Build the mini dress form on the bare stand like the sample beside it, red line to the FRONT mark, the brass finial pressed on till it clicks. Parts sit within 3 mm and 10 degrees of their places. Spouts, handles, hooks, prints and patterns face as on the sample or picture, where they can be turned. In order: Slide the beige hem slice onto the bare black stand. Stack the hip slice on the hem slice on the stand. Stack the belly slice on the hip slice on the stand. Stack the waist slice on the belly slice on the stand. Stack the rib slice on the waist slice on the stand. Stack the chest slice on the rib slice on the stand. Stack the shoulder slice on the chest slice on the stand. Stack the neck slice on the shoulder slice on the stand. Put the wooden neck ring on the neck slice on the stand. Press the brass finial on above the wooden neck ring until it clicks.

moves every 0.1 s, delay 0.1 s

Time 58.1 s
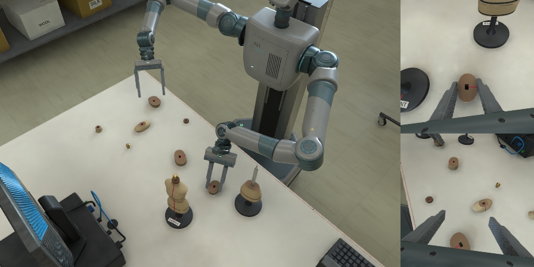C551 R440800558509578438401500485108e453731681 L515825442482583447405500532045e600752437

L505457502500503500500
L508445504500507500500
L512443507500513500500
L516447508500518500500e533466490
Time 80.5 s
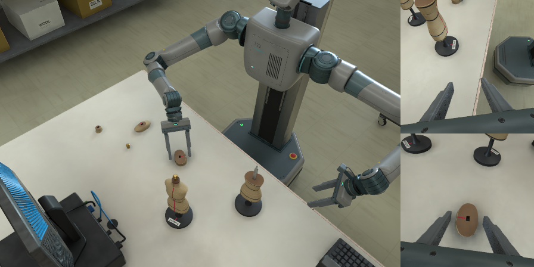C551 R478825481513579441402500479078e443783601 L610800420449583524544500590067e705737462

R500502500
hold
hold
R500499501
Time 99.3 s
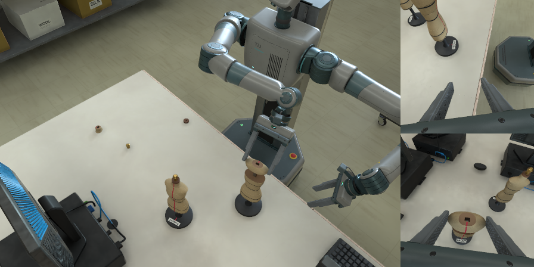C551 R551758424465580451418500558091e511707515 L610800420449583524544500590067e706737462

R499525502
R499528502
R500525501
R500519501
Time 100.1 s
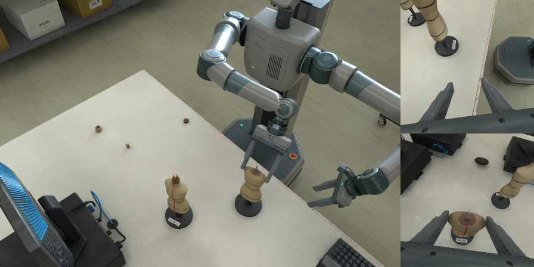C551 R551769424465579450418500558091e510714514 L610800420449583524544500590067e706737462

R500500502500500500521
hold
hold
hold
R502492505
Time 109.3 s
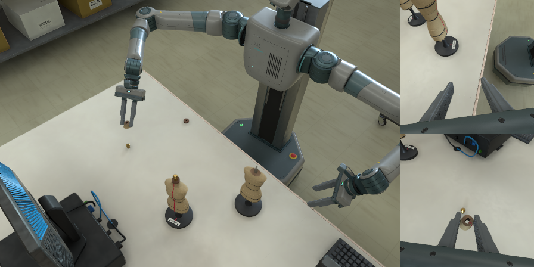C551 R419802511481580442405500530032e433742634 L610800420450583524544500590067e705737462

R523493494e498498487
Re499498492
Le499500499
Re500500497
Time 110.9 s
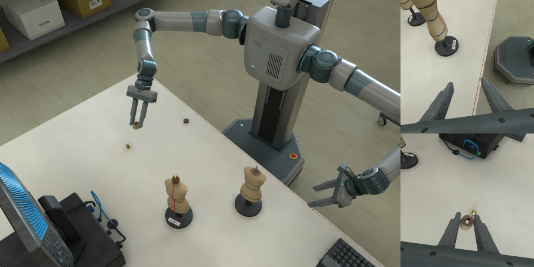C551 R427801508478579443407500537032e435742630 L611800419450583524544500590067e709736460

B491542500
B490552500
B489558500
B488562500
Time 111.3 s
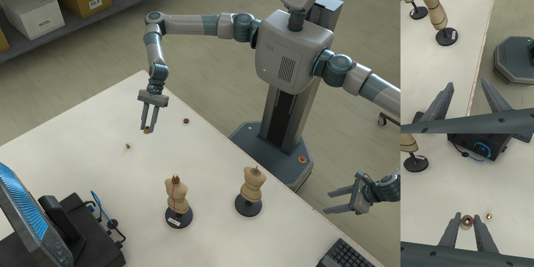C551 R445800499477579443407500537032e454742620 L629800410450583524544500590067e728736450

B487563500
B487562499
B488559500
B489553500
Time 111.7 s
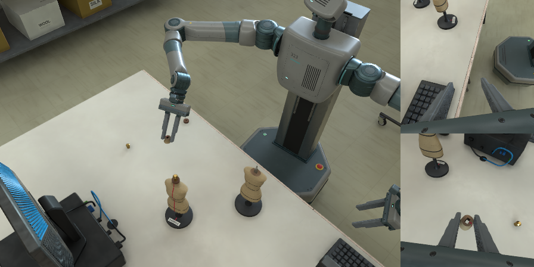C551 R470800486477579444407500538032e479742607 L654800396449583525544500590067e752736437

B491545500
B493536500
B495525500
B497512500
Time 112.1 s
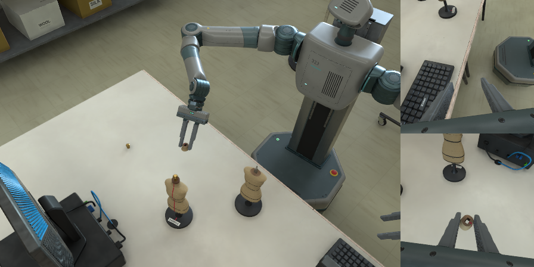C551 R486800477477579444407500538032e493742599 L670800387449583525544500590067e766736429

hold
hold
hold
hold
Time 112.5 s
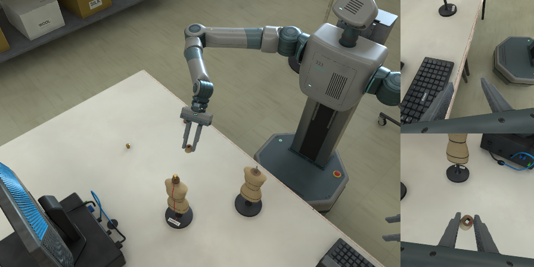C551 R487800477477579443407500538032e494742599 L671800387450583524544500590067e767736429

hold
hold
hold
hold
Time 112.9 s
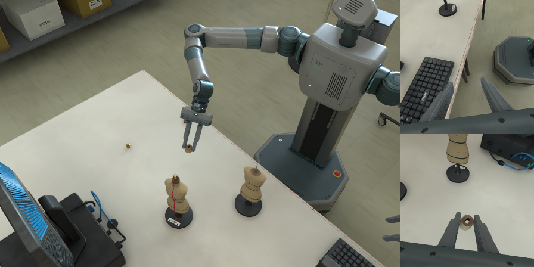C551 R488800476477579444407500538032e494742599 L672800387449583525544500590067e767736429

R507490497500502500500
R516480492500504500500
R525468486500510500500
R530462483500516500500
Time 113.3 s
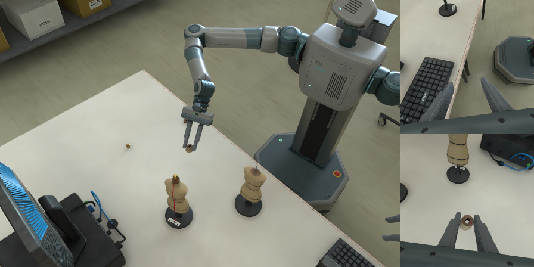C551 R490797475476579444408500540032e493741595 L671800387450583524544500590067e767736429

R531459482500521500500
R532458482500524500500e497480438
R532458482500525501500
R533458482500525501500
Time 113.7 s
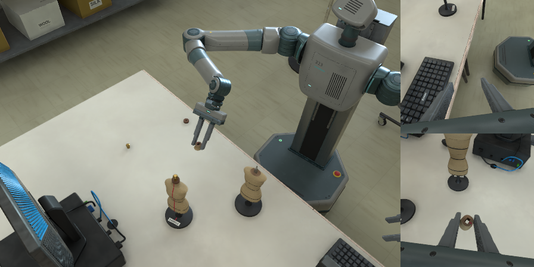C551 R500784469464579451420500559032e492735578 L671800387450583525544500590067e767736429

R534459483500525501500
R534459483500526500500
R535460483500526500500e520464426
R536461482500525500500e527447430
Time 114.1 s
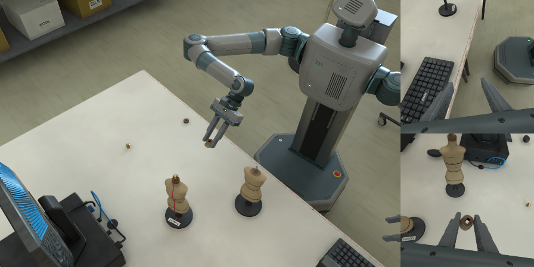C551 R511771463452579463439500579032e496727554 L671800387450583525544500590067e767736429

R538462482500525500500e534431436
R538463482500525500500e542423441
R539464482500525500500e550422445
R540466482500525500500e558424449
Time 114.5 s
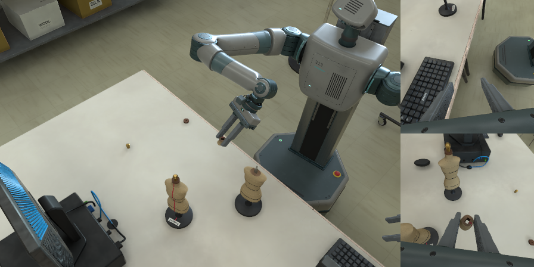C551 R523760456444579478463500593032e509704534 L672800387450583525544500590067e767736429

R542468481499525500500e566428452
R543471480499525500500e572434454
R546476478499524500500e578442456
R546482478499521500500e575457458
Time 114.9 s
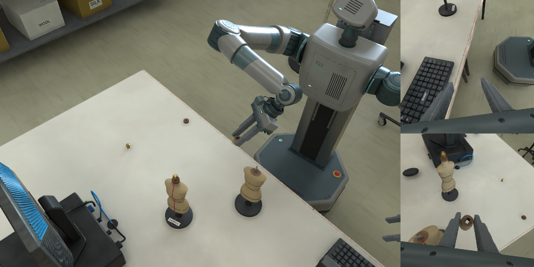C551 R539749449439579497494500600032e531681520 L672800387450583525544500590067e767736429

R541490480499516500500e560477464
R532496484
R520500490
hold
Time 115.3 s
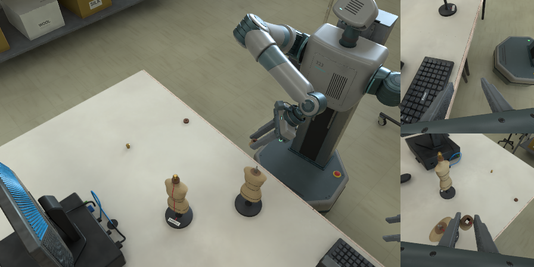C551 R550747443439579505508500600032e546675511 L672800386449583525544500590067e767736429

hold
hold
hold
R499500489500501500500
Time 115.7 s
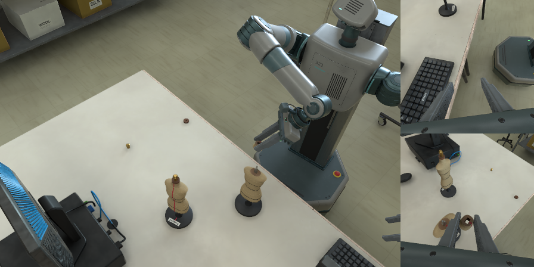C551 R551747442439579505508500600032e547676510 L671800387450583525544500590067e767736429

R497501477
R496502465
R496503461
R497504466
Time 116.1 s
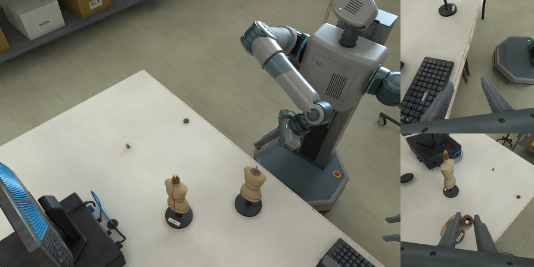C551 R550748431440580506509500600032e552680504 L672800386450583525544500590067e767736429

R497505476499500501500
R498508486
R499510493
R500512497
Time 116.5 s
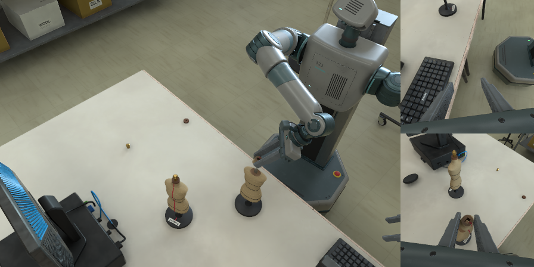C551 R550751426439579506509500600032e555684499 L671800387450583524544500590067e767736429

R500514500
R499515501
R499517502
R500519502
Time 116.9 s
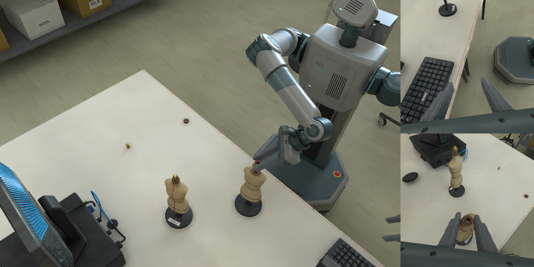C551 R550755426439579505509500600032e554686498 L672800387450583525544500590067e767736429

R500521502
R500519501
R500516501
R500510501
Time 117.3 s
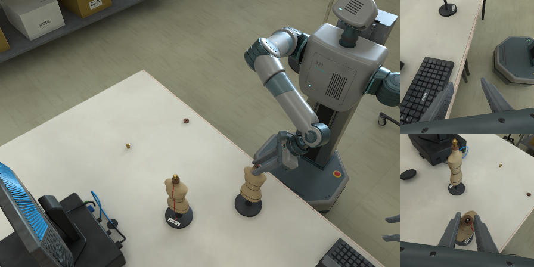C551 R549762426439579506509500600032e554689497 L671800387450583525544500590067e767736429

hold
hold
hold
R501500502500500500523
hold
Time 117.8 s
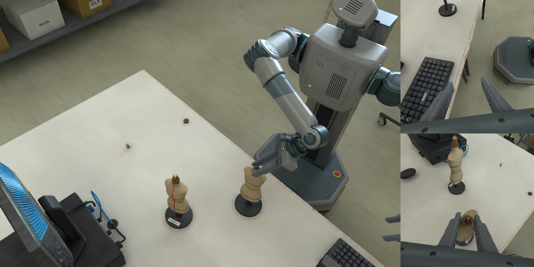C551 R549763426439579505509500600032e553690497 L671800387450583525544500590067e767736429

hold
hold
R500497502
R507488501
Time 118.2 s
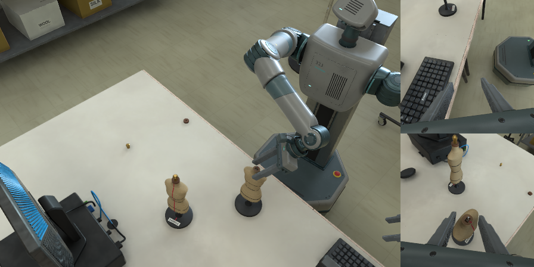C551 R550763426439579506509500600055e554690496 L672800387450583525544500590067e767736429

R514477500500500500496
R515464503
R508458508
R486465519500501499500
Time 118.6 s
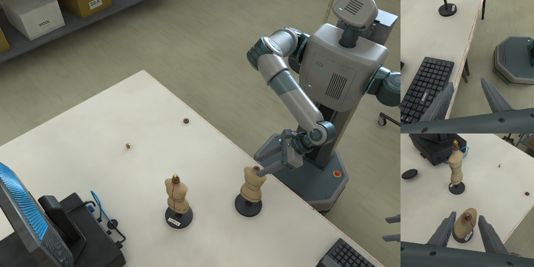C551 R554754426439579506509500600055e556685498 L672800387449583525544500590067e767736429

R463479529
R448493539500502499500
R445503545500502499500
R448509550e453494541
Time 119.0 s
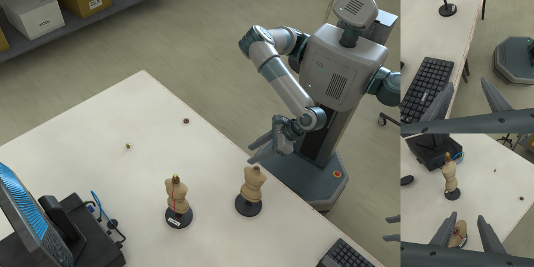C551 R540750436440580506511500599051e544681508 L671800387450583525544500590067e767736429

R453514553500502499500e455497543
R457518557e456500544
R460523558500503499500e458504544
R463525560
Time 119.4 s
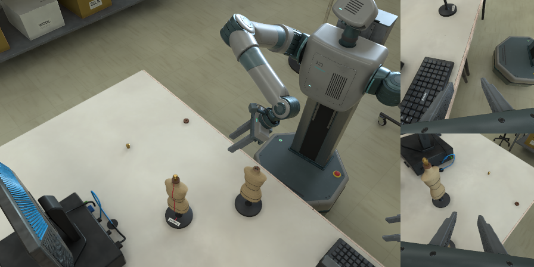C551 R524757455440580507513501599051e529680523 L672800387449583525544500590067e767736429

R467528561500503499500
R470529561
R473531562500503499500
R475532562
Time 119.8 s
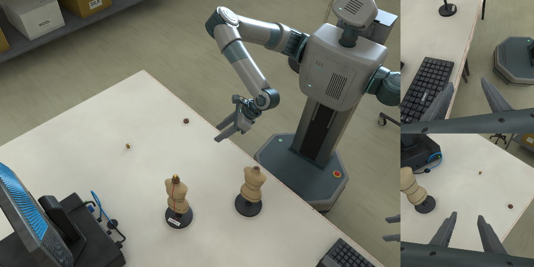C551 R515765472441580508515501599051e517683538 L671800387449583525544500590067e767736429

R477534562501503499500e471516545
R478535563501503499500e474517544
R480535562e475518545
R482536562500502499500e476521547
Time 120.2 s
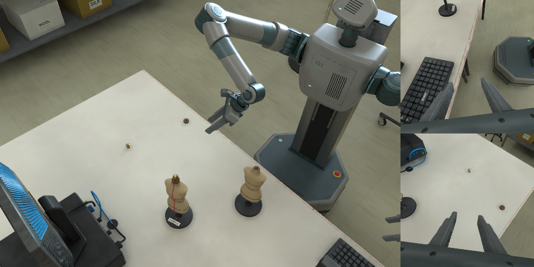C551 R506777494442581510518500598051e508688553 L672800387449583525544500590067e767736429

R483537562500502499500e476526549
R484537563500503499500e474539553
R484537563
R484537563500503499500
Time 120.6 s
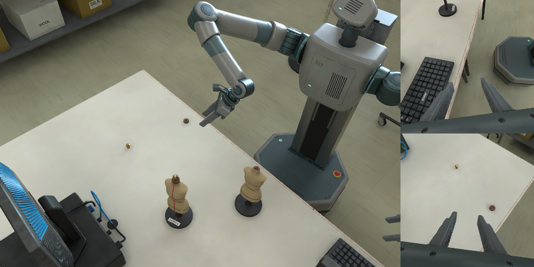C551 R502788511443581511520501598051e499699570 L672800387449583525544500590067e767736429

R483538562e484547562
R482539560500502499500e488550565
R480542557500502499500e492555566
R476544549e498552556
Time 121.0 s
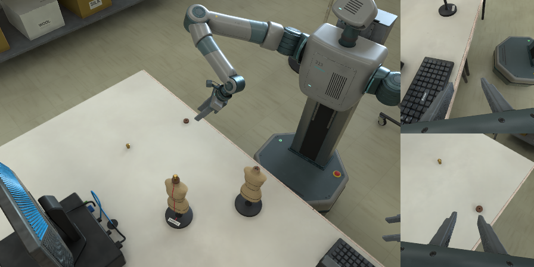C551 R495803532444582512522500598051e495714591 L672800387449583525544500590067e767736429

R475546539500502500500e500550548
R476540527e502539532
R480531517
R487519509
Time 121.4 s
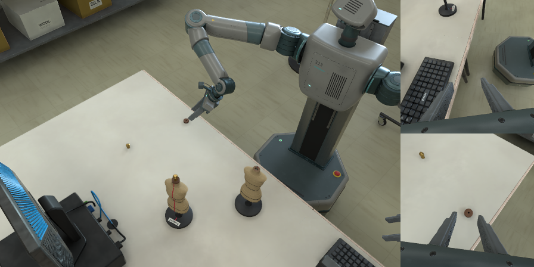C551 R488814540445582513524500597051e495727604 L671800387450583524544500590067e767736429

hold
R498503502
hold
hold
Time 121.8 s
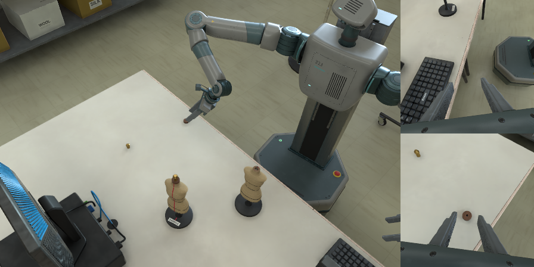C551 R486817541445582513524500597051e495729605 L671800387450583525544500590067e767736429

R496507502
R492514503e500511503
R488519504e500516505 Le498501499
R487520504e500517505
R488517504500500500500e500512504
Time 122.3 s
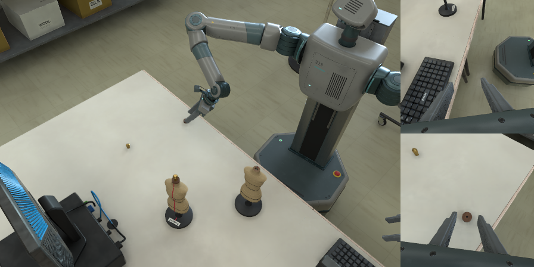C551 R483821541445582513524500597051e495733606 L671800387450583525544500590067e767736429

R490514504e500508502
R494509503e500504501
hold
hold
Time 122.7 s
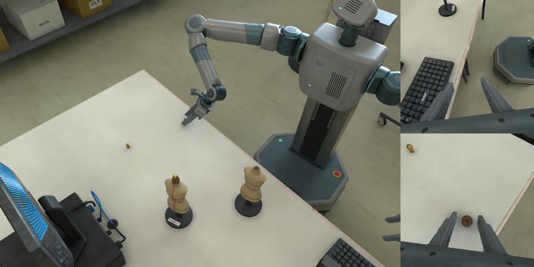C551 R480826542445582513524500597051e495735607 L671800387450583525544500590067e767736429

hold
hold
R500500501500500500460
R500500501500500500460
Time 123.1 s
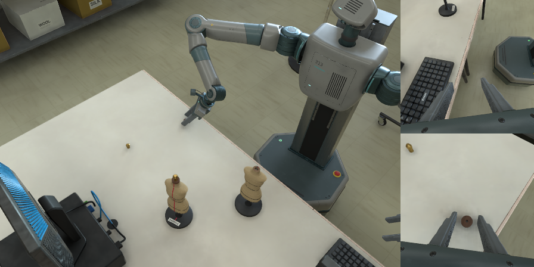C551 R480826542445582513524500597028e495735607 L671800387450583525544500590067e767736429

R500499501500500500466
hold
R500492500
R500480500
R504465494500499500500
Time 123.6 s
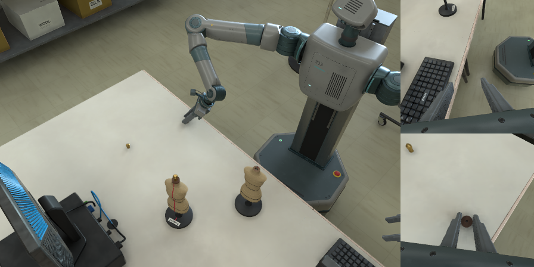C551 R480824542445582513524500597027e495734608 L671800387450583525544500590067e767736429

R511454485500498500500e499482491
R520450471500495500500e496478476
R528454458500491500500e494476461
R533459449500486500500e494476453
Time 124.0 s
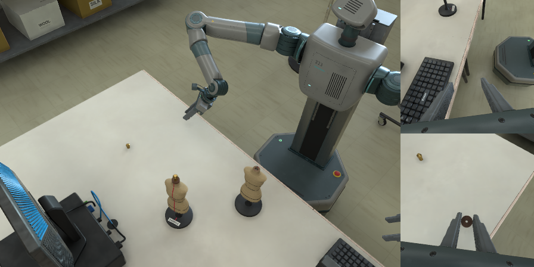C551 R484811536444582511520500598027e495728603 L671800387450583524544500590067e767736429

R536463445500483500500e495477449
R537465443500482500500e497476447
R538466443500481500500e499476448
R538466443500481500500e502475448
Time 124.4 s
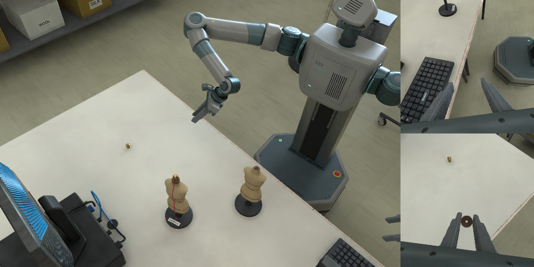C551 R495799518443582502503500600027e493720587 L671800387450583525544500590067e767736429

R538465443500481500500e505475448
R538465443500481500500e507474450
R538465443500481499500e510474451
R538466443499481499500e512474454
